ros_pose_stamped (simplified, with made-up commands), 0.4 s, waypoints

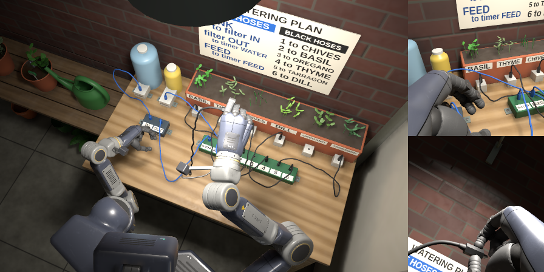R 482 98 1523, 74 49 -47, 44 17 88, 1, tips 17 35 106, 19 56 108, 6 45 63, -10 43 56, -22 42 51. L 374 377 1071, 37 -46 -81, -89 -42 -17, 28, tips 15 -25 124, 24 -68 125, 6 -68 125, -9 -40 66, -21 -39 59. Base. Camera 90 -176 2372, 31 29 -91, 66 -75 -2
right_pose: {position: {x: 0.4821, y: 0.0981, z: 1.5231}, orientation: {x: 0.442, y: 0.734, z: 0.466, w: 0.221}}
right_gripper: {position: 0.0012}
right_thumb: {thumb_x: 0.0174, thumb_y: 0.0345, thumb_z: 0.1064}
right_index: {index_x: 0.0186, index_y: 0.0564, index_z: 0.1075}
right_middle: {middle_x: 0.0064, middle_y: 0.0451, middle_z: 0.0629}
right_ring: {ring_x: -0.0099, ring_y: 0.0430, ring_z: 0.0562}
right_little: {little_x: -0.0219, little_y: 0.0417, little_z: 0.0510}
left_pose: {position: {x: 0.3736, y: 0.3767, z: 1.0713}, orientation: {x: 0.787, y: -0.532, z: 0.298, w: 0.091}}
left_gripper: {position: 0.0280}
left_thumb: {thumb_x: 0.0149, thumb_y: -0.0254, thumb_z: 0.1244}
left_index: {index_x: 0.0241, index_y: -0.0684, index_z: 0.1254}
left_middle: {middle_x: 0.0061, middle_y: -0.0682, middle_z: 0.1251}
left_ring: {ring_x: -0.0095, ring_y: -0.0403, ring_z: 0.0659}
left_little: {little_x: -0.0210, little_y: -0.0394, little_z: 0.0593}
base: {forward: 0.0000, left: 0.0000, turn_left: 0.000}

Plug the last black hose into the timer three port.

right_pose: {position: {x: 0.4826, y: 0.1137, z: 1.5252}, orientation: {x: 0.436, y: 0.735, z: 0.470, w: 0.223}}
right_gripper: {position: 0.0005}
right_thumb: {thumb_x: 0.0195, thumb_y: 0.0417, thumb_z: 0.1033}
right_index: {index_x: 0.0200, index_y: 0.0502, index_z: 0.1043}
right_middle: {middle_x: 0.0064, middle_y: 0.0444, middle_z: 0.0640}
right_ring: {ring_x: -0.0100, ring_y: 0.0432, ring_z: 0.0561}
right_little: {little_x: -0.0214, little_y: 0.0412, little_z: 0.0510}
left_pose: {position: {x: 0.3733, y: 0.3756, z: 1.0721}, orientation: {x: 0.787, y: -0.533, z: 0.298, w: 0.090}}
left_gripper: {position: 0.0283}
left_thumb: {thumb_x: 0.0151, thumb_y: -0.0248, thumb_z: 0.1244}
left_index: {index_x: 0.0233, index_y: -0.0679, index_z: 0.1256}
left_middle: {middle_x: 0.0061, middle_y: -0.0683, middle_z: 0.1251}
left_ring: {ring_x: -0.0095, ring_y: -0.0396, ring_z: 0.0652}
left_little: {little_x: -0.0208, little_y: -0.0393, little_z: 0.0592}
base: {forward: 0.0008, left: 0.0002, turn_left: 0.000}
